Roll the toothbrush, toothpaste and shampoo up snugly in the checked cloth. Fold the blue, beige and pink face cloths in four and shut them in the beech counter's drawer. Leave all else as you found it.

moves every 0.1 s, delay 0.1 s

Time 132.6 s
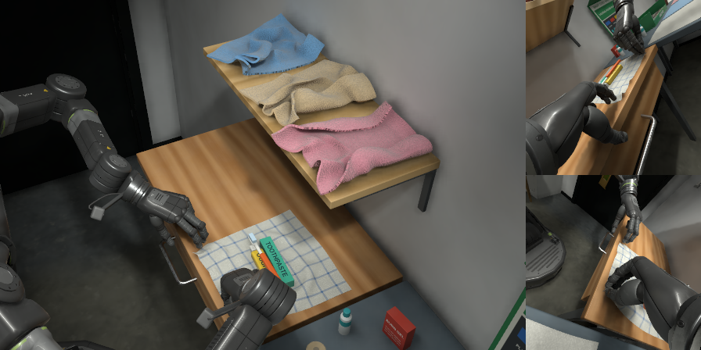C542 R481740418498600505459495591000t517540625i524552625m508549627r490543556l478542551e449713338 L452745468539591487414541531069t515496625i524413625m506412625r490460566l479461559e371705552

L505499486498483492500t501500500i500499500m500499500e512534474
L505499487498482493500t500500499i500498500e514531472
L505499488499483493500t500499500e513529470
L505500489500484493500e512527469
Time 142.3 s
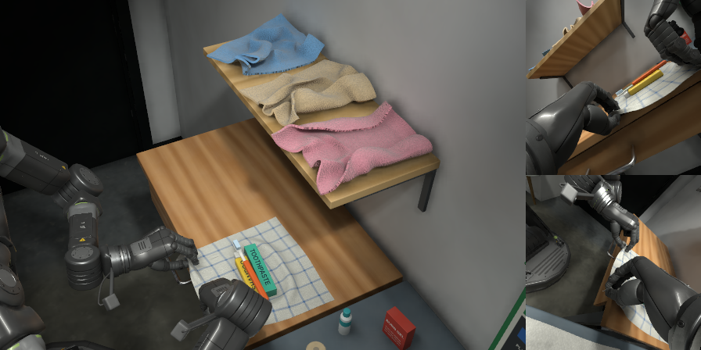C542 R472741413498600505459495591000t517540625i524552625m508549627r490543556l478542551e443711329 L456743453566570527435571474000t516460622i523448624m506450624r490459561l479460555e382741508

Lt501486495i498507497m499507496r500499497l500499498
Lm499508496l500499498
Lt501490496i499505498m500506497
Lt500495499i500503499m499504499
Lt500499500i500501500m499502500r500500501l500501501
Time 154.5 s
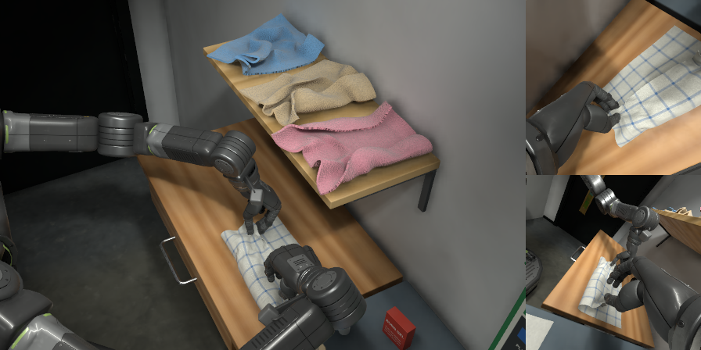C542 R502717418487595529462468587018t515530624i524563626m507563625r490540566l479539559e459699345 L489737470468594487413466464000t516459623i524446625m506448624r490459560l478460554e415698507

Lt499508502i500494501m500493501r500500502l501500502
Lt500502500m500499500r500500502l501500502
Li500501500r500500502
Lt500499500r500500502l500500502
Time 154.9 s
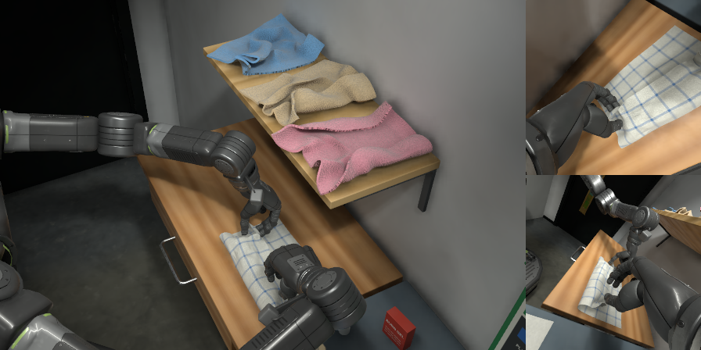C542 R502717418487595529462468587018t515530624i524563626m507563625r490540566l479539559e459699345 L489737470468594487413466464021t515471624i524435626m506435625r490459564l479461557e415698507

Lr500501501
Lr500501501
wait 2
R499499501t500494500i500505500m500506500 L499498501t500505500i500494500m500494500
R500500501t500489500i500511500m500511500 L499496501501500499500t500511500i500489500m500489500e501494502
R501502502t500489500i500511500m500511500 L499492501501500498500e501491504
R502503503 L500490501501500497500e500491505
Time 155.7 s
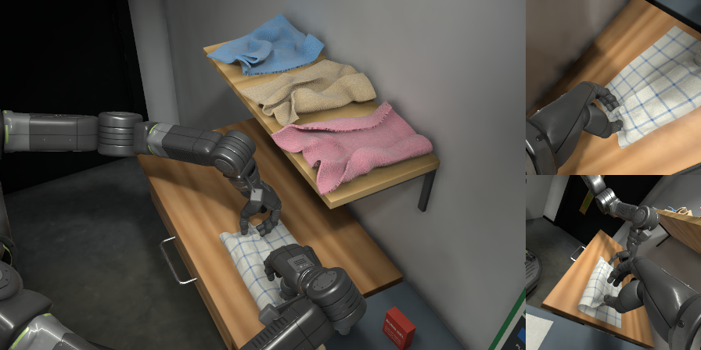C542 R502718418487595529462468587028t515526624i524568626m507569625r490540566l479539559e459699345 L489736470469594488413466464029t515475625i524431625m506431625r490460566l478461559e416698507

R503504504 L500488502502501495500e500491506
R504505504499499499500 L500488503502501495500e499491508
R504506505 L500489503502502494500e499491508
R504506505 L501491502502502494500e499493508
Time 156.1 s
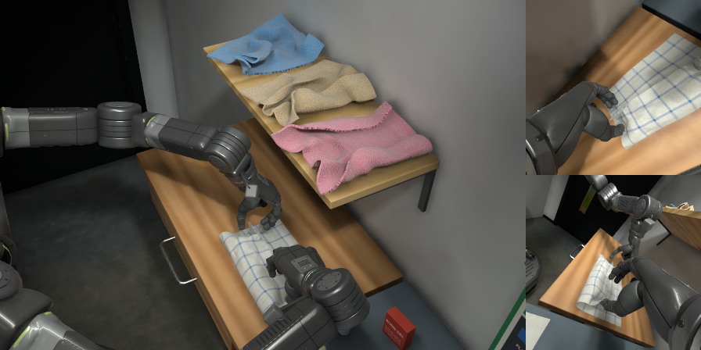C542 R504720419487595528461469587041t515519624i524575626m507575625r490540566l479539559e460700347 L490732471474596490411473464042t515481625i524425625m507425625r490460566l478461559e415694511

R504505505 L501494502501503494500e498497507
R504505504499500500500 L500498503501504494500
R505504504499500499500 L501498503501507493500
R504505505499499499500 L501500503501509493500
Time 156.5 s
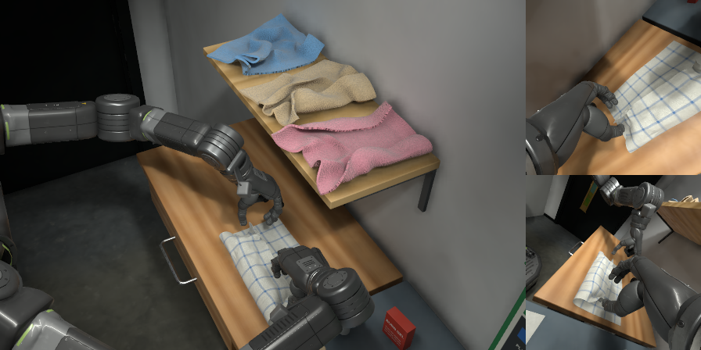C542 R507723421487595527461470587042t515519624i524575626m507575625r490540566l479539559e462700350 L491730472483598494407482468042t515482625i524425625m507425625r490460566l478461559e414692515

R504505505499499499500 L501500503501512493500
R505505505 L501500503501514492500
R505505505499500499500 L501500503500516492500
R504505505498500499500 L501500503500517493500
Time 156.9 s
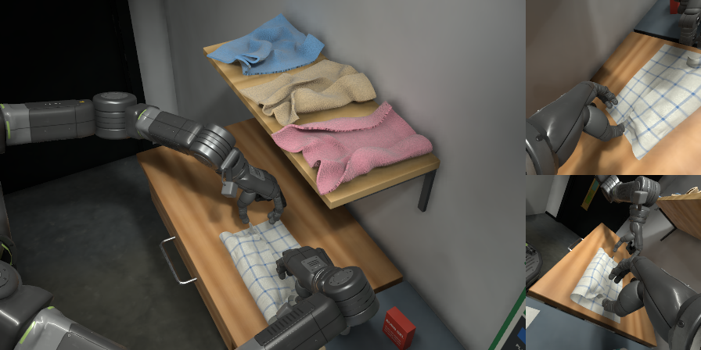C542 R509726423488596526460471587042t515519624i524575626m507575625r490540566l479539559e463701354 L493731473493600497402492484042t515482625i524425625m506425625r490460566l478461559e411695520

R504504505 L502500504500518493500
R504504505499500499500 L502500503500518493500
R505504505499500499500 L502501504500517495500
R505504505498500499500 L502501503500517496500
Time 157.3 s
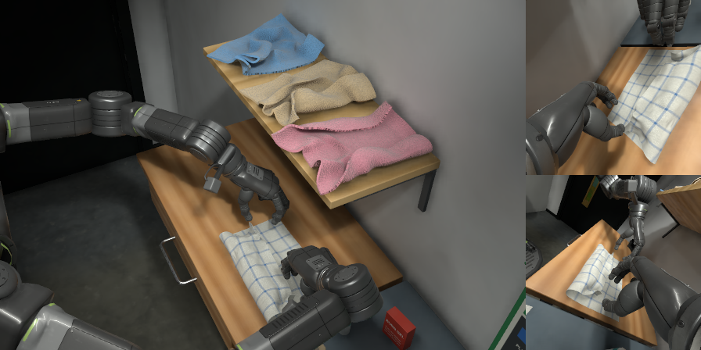C542 R512728425489596524459473587042t515519624i524575626m507575625r490540566l479539559e464701358 L494731474503600498401503510042t515482625i524425625m506425625r490460566l478461559e407698525

R505504505498499499500 L502501503500516497500e497499505
R504505505498499499500 L503501503500515498500
R505504506498500499500 L503501503501514499500
R506503506498500498500 L504501502501514500500
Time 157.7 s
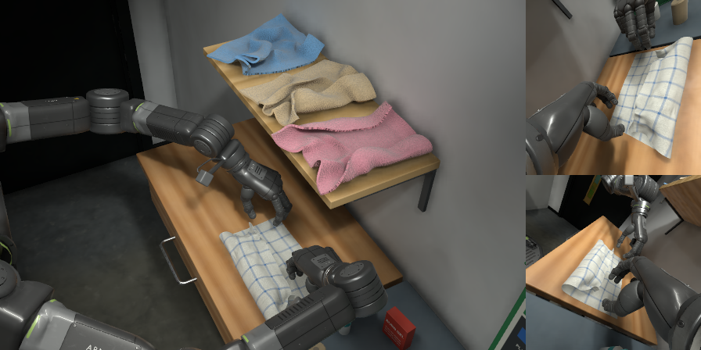C542 R514731427489597522458476588042t515519624i524575626m507575625r490540566l479539559e466700362 L496732475506600498406507534042t515482625i524425625m506425625r490460566l478461559e405698527

R506503506498500498500 L504501502500515500500
R506504507497499498500 L505502503500515500500
R507503508496500498500 L505503503501515500500
R507503508496500498500 L505502502501515501500
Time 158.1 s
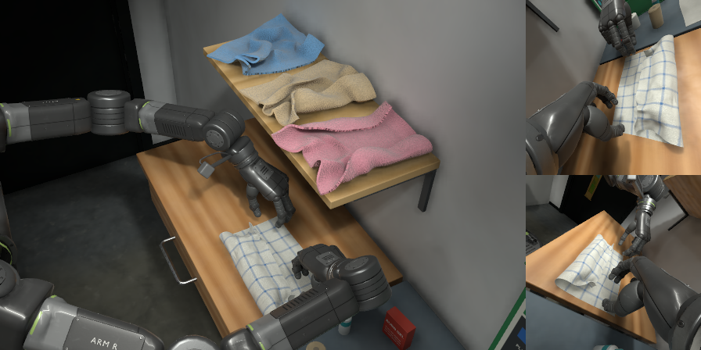C542 R518733429491598518457480588042t515519624i524575626m507575625r490540566l479539559e467698367 L499733476506600497415506553042t515482625i524425625m506425625r490460566l478461559e407697525

R507503507496500498500 L504502502501515501500
R506503507495499497500 L505503501500515501500
R505502507495499497500 L504503502500514501500
R505503507495500497500 L504503502501512501500
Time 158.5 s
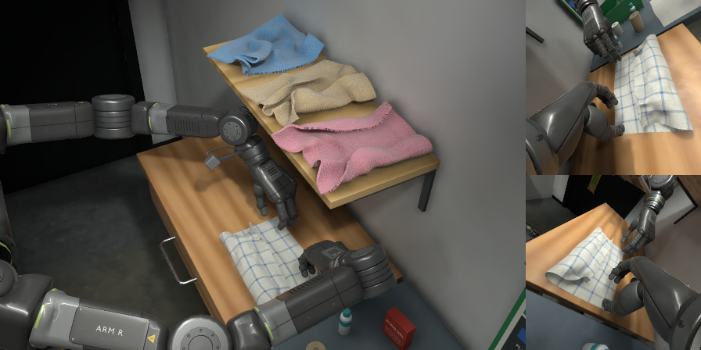C542 R521735432494599512456487589042t515519624i524575626m507575625r490540566l479539559e469696374 L501735477503600497429504571042t515482625i524425625m506425625r490460566l478461559e410696520

R504502506496500498500 L503503501501511500500
R503503504496500498500 L502504500501511500500
R501503503497500498500 L501503501501509501500
R500503503497500498500 L500503501501507501500e509489484
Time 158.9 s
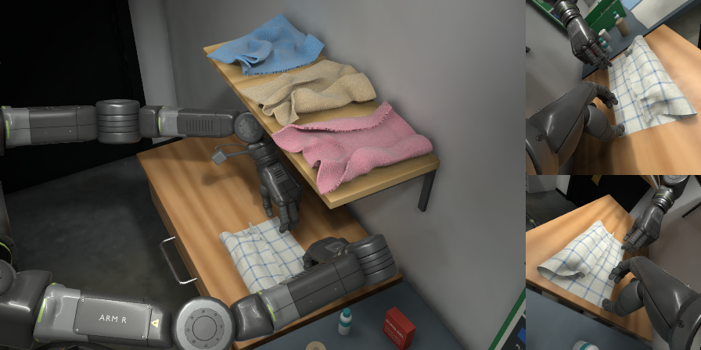C542 R524737434497600505456494589042t515519624i524575626m507575625r490540566l479539559e470693380 L503737477502600498443503582042t515482625i524425625m506425625r490460566l478461559e415694512

R499503502497500498500 L499503500501506501500
R498503501497500498500 L498504501501505500500
R498504500 L498504500501505500500
R498504500498500499500 L498504500502504501500
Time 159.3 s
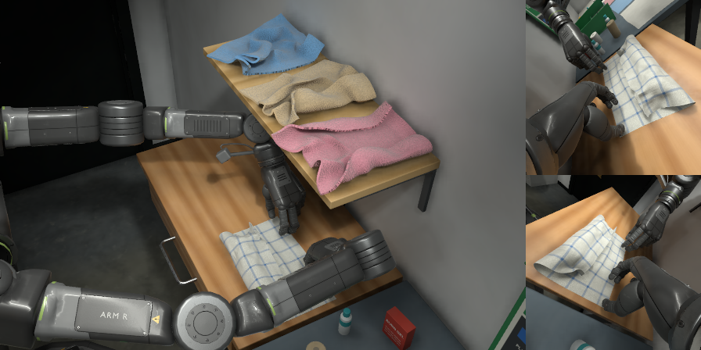C542 R525739435500600501456499590042t515519624i524575626m507575625r490540566l479539559e470693381 L504739477500600499451501587042t515482625i524425625m506425625r490460566l478461559e417691507

R498503501498500499500 L498503499502503501500e506491487
R498501501 L498503500501502500500
R498500500499500499500 L498501501
R498500500 L497500500500501500500
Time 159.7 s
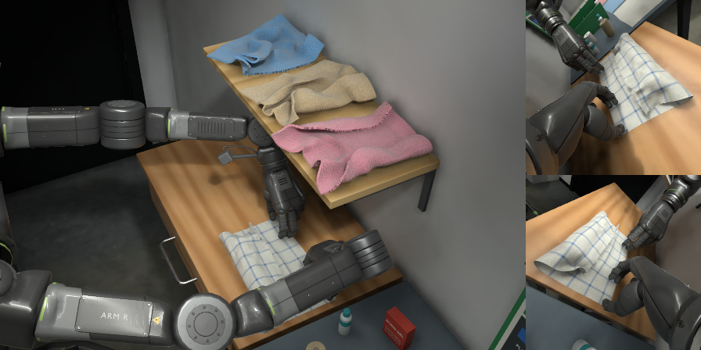C542 R525741435500600499456501590042t515519624i524575626m507575625r490540566l479539559e470694382 L504741477499600501455499589042t515482625i524425625m506425625r490460566l478461559e419688503

hold
hold
hold
hold
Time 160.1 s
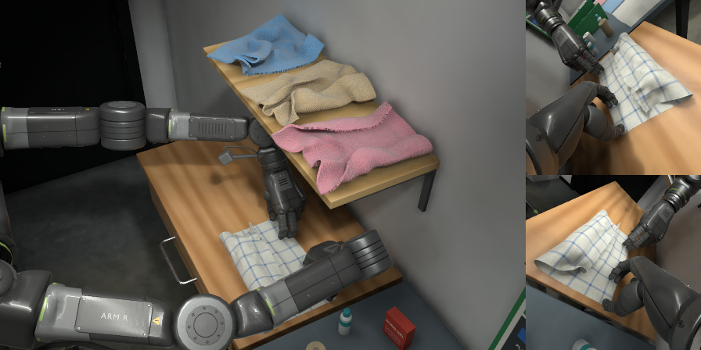C542 R525742435501600498456502590042t515519624i524575626m507575625r490540566l479539559e470694381 L504742477499600501456499590042t515482625i524425625m506425625r490460566l478461559e419688502

hold
hold
L496499500
hold
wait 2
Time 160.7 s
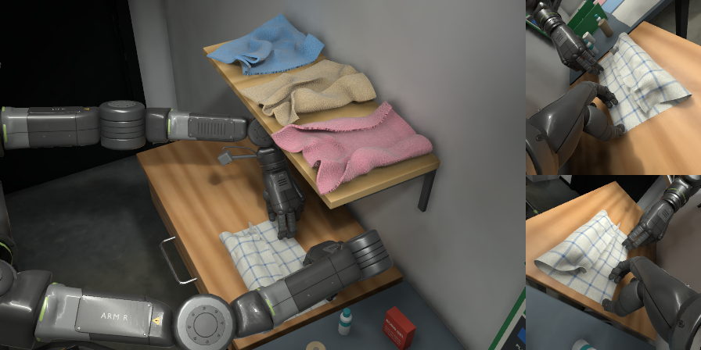C542 R525742435501600498456502590042t515519624i524575626m507575625r490540566l479539559e470694381 L503742477499600501456499590042t515482625i524425625m506425625r490460566l478461559e419689503

R498499500
R497500500 L497499499e500496501
R496500500 L496499499e499496503
R496500500 L496499500501499500500
hold
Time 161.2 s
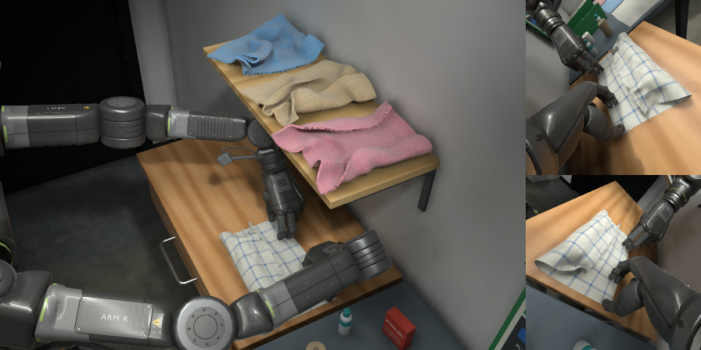C542 R524742435501600498456502590042t515519624i524575626m507575625r490540566l479539559e470695381 L503742477499600501456498590042t515482625i524425625m506425625r490460566l478461559e419688504

hold
hold
hold
R498499500 L498500500
R498500500 L498501500
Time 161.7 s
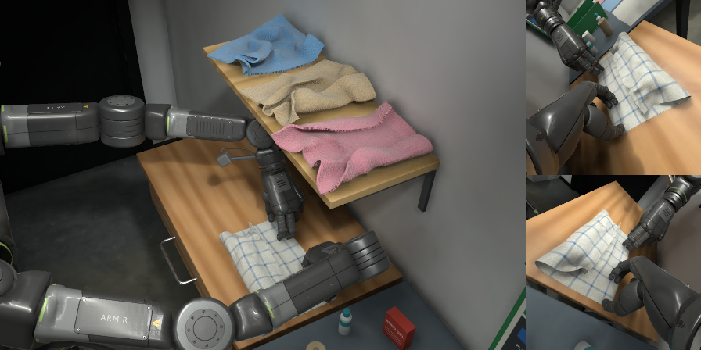C542 R524742435501600498456502590042t515519624i524575626m507575625r490540566l479539559e470695380 L503742477499600502455498589042t515482625i524425625m506425625r490460566l478461559e419688505

R498502500 L497502500
R499502500 L497502501
R499503500
L498503501
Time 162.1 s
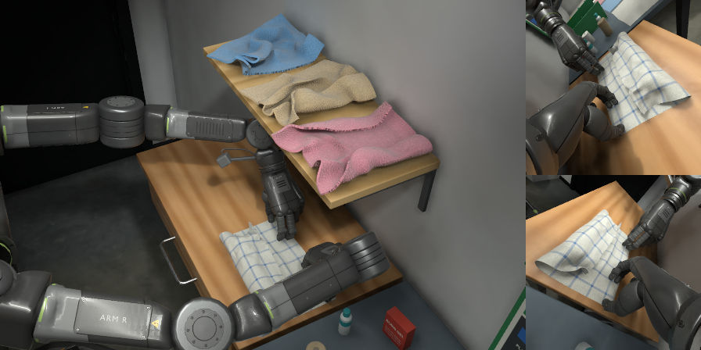C542 R524743435501600499456502590042t515519624i524575625m507575625r490540566l479539559e470695381 L503742477499600502455498589042t515482625i524425625m506425625r490460566l478461559e419688505

R499502500 Li500499501
Ri500501500 Lm500499501
Rm499501501
hold
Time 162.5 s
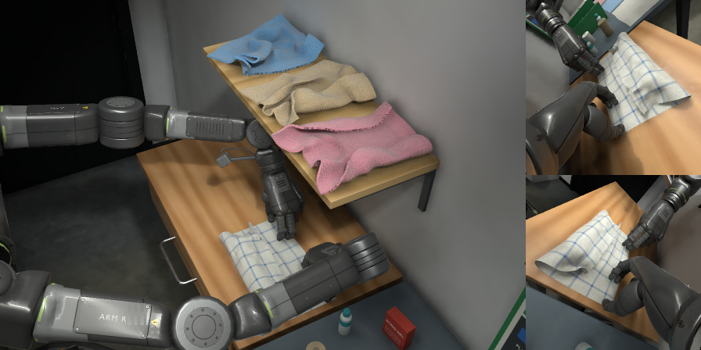C542 R524743435501600499456501590042t515519624i524575625m507575625r490540566l479539559e470695381 L503742477499600501455499589042t515482625i524425626m506425625r490460566l478461559e419688504

hold
R499502501t500506500i500495500m500495500 L498503500t500494500i500506500m500505500
R498502502t500512500i500489500m500490500 L499502499t500488500i500512500m500511500
R498502502t500512500i500489500m500488500 L499502499t500487500i500513500m500512500
R498502501499500500500t500501500i500497500m500498500 L499503499t500496499i500504499m500503499
R498502500t501508498i499493499m500496499r500500499l500500499 L498503500t501488497i499509498m500506498r500500498l501500499
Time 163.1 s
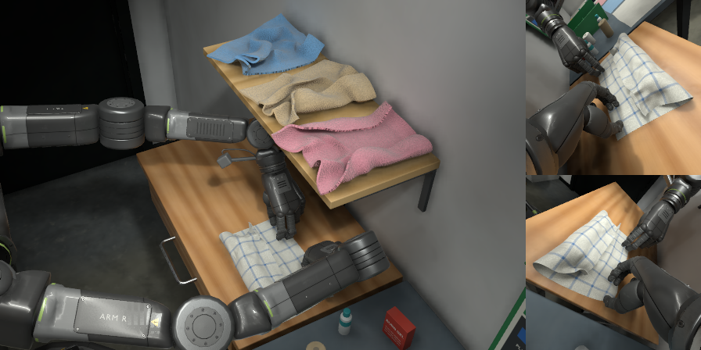C542 R523743436501600499455501590025t515528625i524570626m506567625r490540566l479539559e470695381 L503742476499600501455499589025t515472625i524432626m507433626r490460566l478461559e419688503

R498502501t501516495i499489497m500493497r500500497l500500497 L498502500t502481494i498513496m499509497r500500497l501500497
R497502501t502522493i498487497m500489496 L499502500t502480493i498514496m499511496r500500497
R497502501t501515495r500500497 L499501500t501487495m500507497r500500497l501500497
R498501501t501508497i499492498r500500497l501501498 L499501500t500495498i499508498m500503499r500500497l501499498
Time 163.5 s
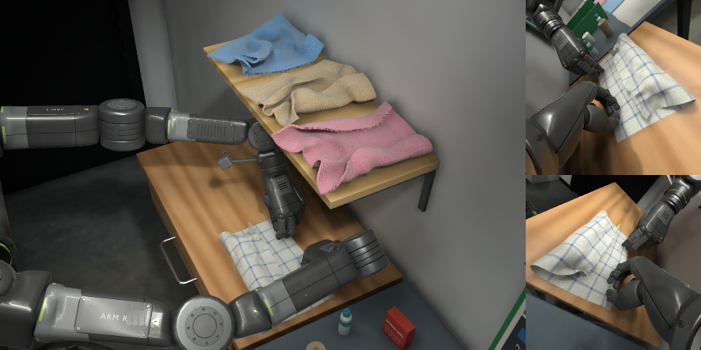C542 R523743437500600499455501589004t516542620i523563624m506559623r490540563l479539557e470696382 L504743475499600501455499589000t517454620i523440624m506443622r490460563l479461557e420688501

R498498500500500500500t498486505i501505501m500506503r500500503l500500503 L498498500500500500500t500499500i500505499r500500497l501499498
Rt499493503i501501501m500502502r500500502l500500502 Lt500498500i500505499r500500497l500500498
R499498500t500503499i500497499m500497500r500501500l500500499 Lt500497499i500506499m500502500l500500498
Rt502513495i499493498m499492497r500500497 Lt500496499m500502500r500499497l500500498
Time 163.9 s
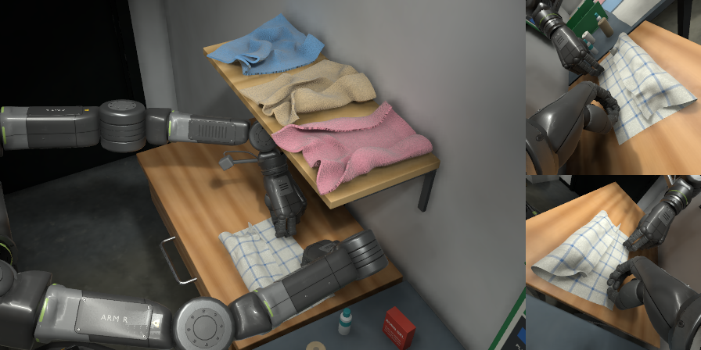C542 R523743437500600499456501590005t516540622i523560624m506560624r490540564l479539558e469696381 L504743475499600501455498589000t516453619i523444624m506445622r490460560l479460554e420688500

Rt501512496r500500497 Lt500495499m500503500l500499498
R498498500t499483505i501508503m500510503r500499503l501499503 Lt499517505i501492501m501491503r500498505l500501507
R498496500501500500500t499476505i501514503m501516504r500500505 L497497500499500499500t499522504i501484501m501485503r500501508
R498494500t499472504i501518502m501520503r500501503 L497495500498500498500t499526504i500478501m500481503
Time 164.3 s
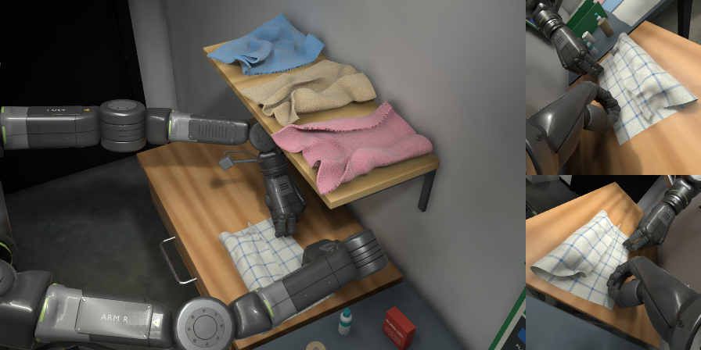C542 R523743437500600499455501589000t516546620i523557624m505556622r490540562l479540556e469696381 L504743475499600502455498589000t516454621i523444624m506445623r490459559l479460553e420688501

R498494500501500500500t499479501i500516500m500517501r500500502 L497494501498500498500t499521501i500480500m500482501l500500502
R498495500501500500500l500500501 L497495501498501499500i500489500
R499496500t500494500m500505500 L497496500i500497500
hold
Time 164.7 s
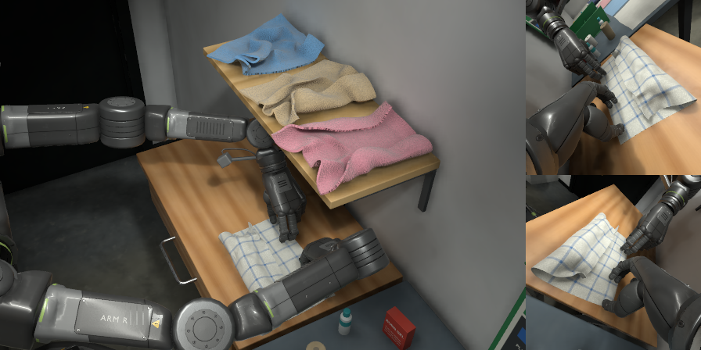C542 R523741437500600500455500590047t515516624i524578625m506578626r490540566l479539559e470696380 L504741475501600499456501590047t515483624i524420625m506422626r490460566l479461560e419688504

hold
R498498500 L497499502
R498498499
L497499502
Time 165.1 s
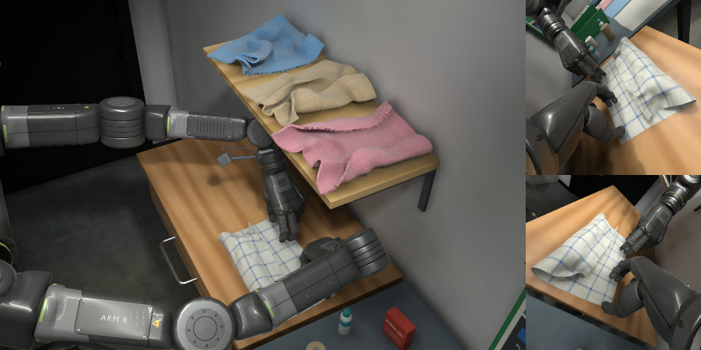C542 R523741437500600501455499590050t515514624i524579625m506579625r490540566l479539560e470695381 L504741475501600499456502590050t514485624i524421625m506420626r490460566l478461560e419688504

R499499498 L497498501
L497498501
R499498499 L496498501
R498498499 L496499502e500497503
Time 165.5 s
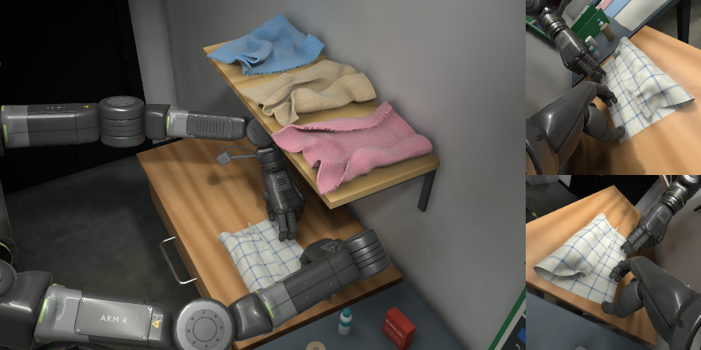C542 R523741436500600501455499590050t515514624i524579625m506579625r490540566l479539560e470695380 L503741476501600499456502590050t514485624i524421625m506420626r490460566l478461560e418688505

R498498499
L498498501
R499498499
hold
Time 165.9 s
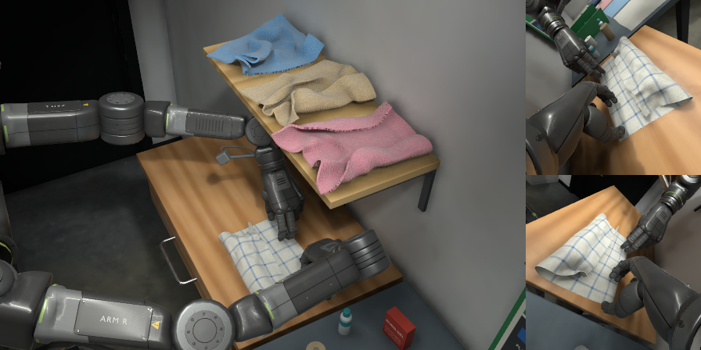C542 R523741436500600501455499590050t515514624i524579625m506579625r490540566l479539560e470695380 L503741476501600499456501590050t514485624i524421625m506420626r490460566l478461560e418687507

R499500500 L498500500
R498502501 L498502500
R498503501 L498503500
R498503500 L497503500
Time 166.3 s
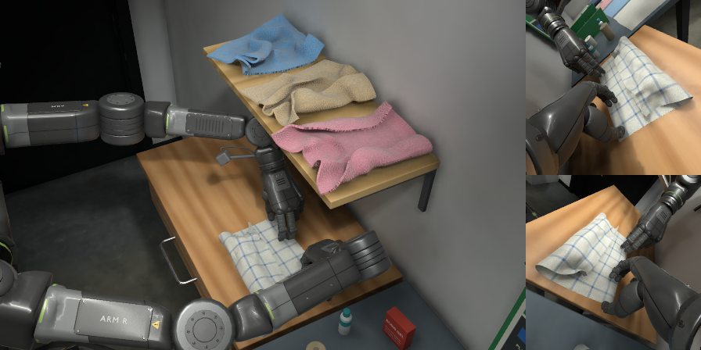C542 R523741435500600501455499590050t515514624i524579625m506579625r490540566l479539560e470695380 L503741476501600499456502590050t514485624i524421625m506420626r490460566l478461560e418688506

L497501500
hold
hold
hold
R498500500 L498500500
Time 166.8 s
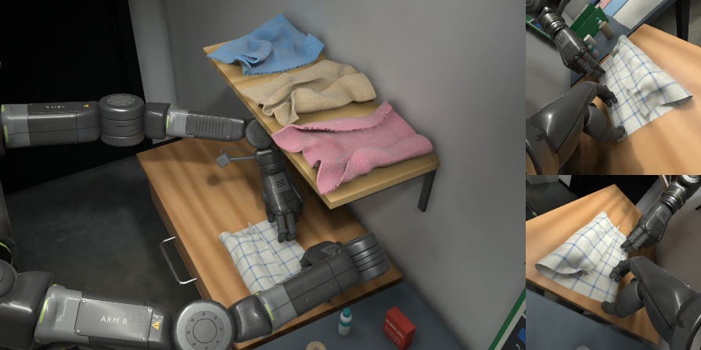C542 R523742435500600501455499590050t515514624i524579625m506579625r490540566l479539560e469696380 L503742476501600499456502590050t515485624i524421625m506420626r490460566l478461560e418688506

R498501500 L498502500
R498503500 L498503500
R499504501 L498504501
R499505501
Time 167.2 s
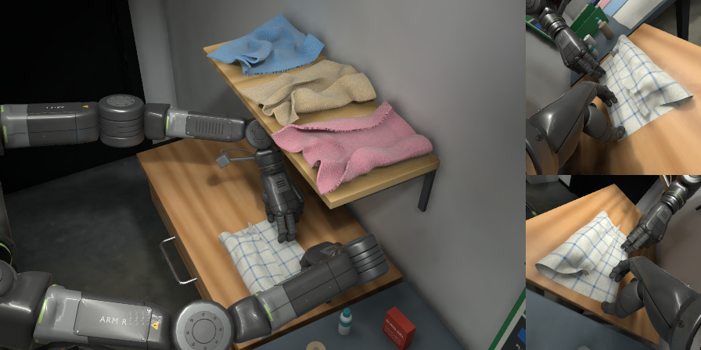C542 R523743435500600501456499590050t515514624i524579625m506579625r490540566l479539560e469696380 L503742476501600499456501590050t515485624i524421625m506421626r490460566l478461560e418688506

Lt501501500
Rt500501500
R499504500 L498505501
Ri500501500m500501500 L498504501t501501501
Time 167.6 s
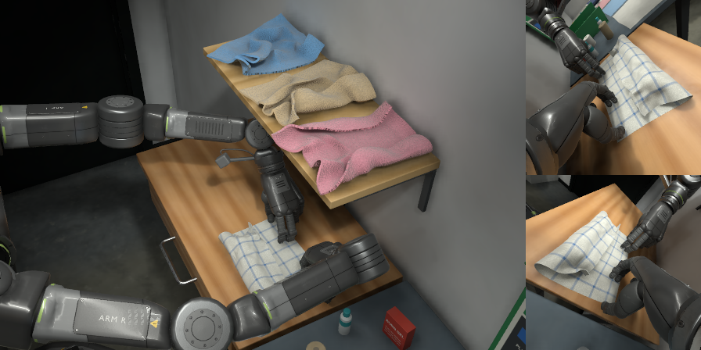C542 R523743436500600501456499590051t515513624i524579625m506579625r490540566l479539560e469696381 L503743476501600499456501590050t514486624i524421625m506421625r490460566l478461560e419688505

Rt500502500
Lt502501501
Rm500502501
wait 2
R499501500t499502500 L498502501500498500500
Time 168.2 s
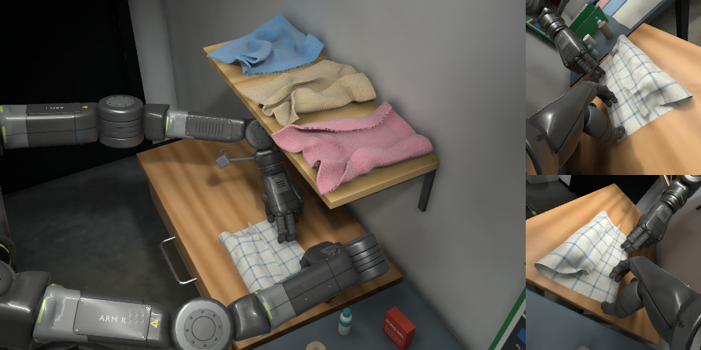C542 R523743436500600501455500590051t515514624i524579625m506579625r490540566l479539560e469696381 L503742476501600499456501590050t514486624i524421625m506421625r490460566l478461560e419688505

R498499500 L498500501500496501500t503501500
R498497500t499502500 L498499501
R498496500 L498498501500498500500
R498496502t501500500
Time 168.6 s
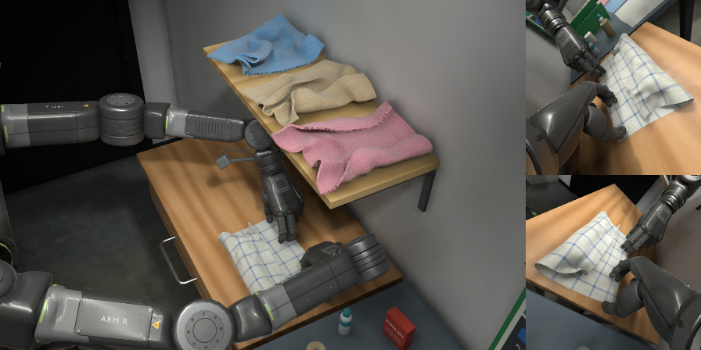C542 R523743435500600501455499590050t514515624i524580625m506580626r490540566l479539560e470696380 L503742476500600500453500588051t517486624i524421625m507421625r490460566l478461560e418688507

R497497505t501499500m500499500 L496498501t499500500
R496498507
R496499507499500500500t500499500 L496499501t498499500
L496500501
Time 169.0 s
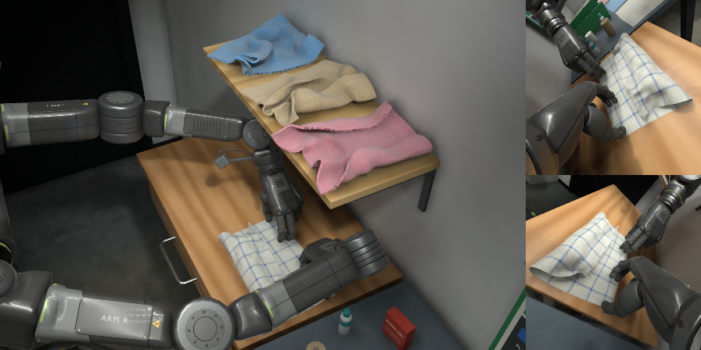C542 R523742438500600500455500590050t515515624i524580625m506580626r490540566l479539560e470696381 L502742476500600500452500588051t516486624i524421625m507420625r490460566l478461560e417688509

R498500501
R499501500 L498501501
R499502500 L498502500
L498502500
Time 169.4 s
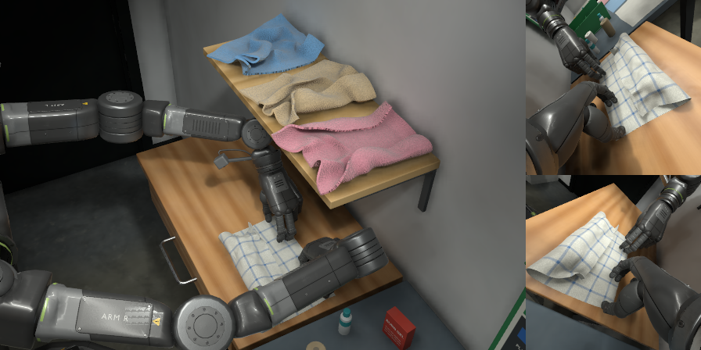C542 R523743438500600500455500590050t515514624i524580625m506580626r490540566l479539560e470696382 L502742477500600500452500588050t515486624i524421625m507421625r490460566l478461560e417689510

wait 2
R498501500
L498503501
R498502500
R499503500
hold
